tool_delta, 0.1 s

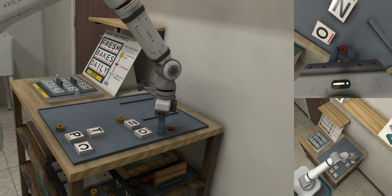R 87 416 821, 1 100 0, 16 0 99, 29. Base. Camera 434, 3 35 94, 100 -9 0

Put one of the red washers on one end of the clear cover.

R500500500500500500486
